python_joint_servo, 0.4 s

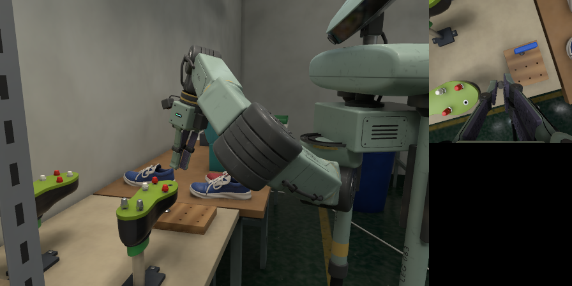R joints -51 110 51 125 64 99 -44, 560 -122 207, 25 -10 -96, -63 -77 -8, 11. Torso joints 577. Camera 568 680 420, -12 -97 -21, -99 12 0
arm.servo_j([-0.893, 1.923, 0.897, 2.183, 1.121, 1.732, -0.767])
arm.gripper.move(0.011)
torso.move(0.577)

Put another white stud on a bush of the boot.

arm.servo_j([-1.000, 1.970, 0.938, 2.017, 0.993, 1.852, -0.768])
arm.gripper.move(0.003)
torso.move(0.576)
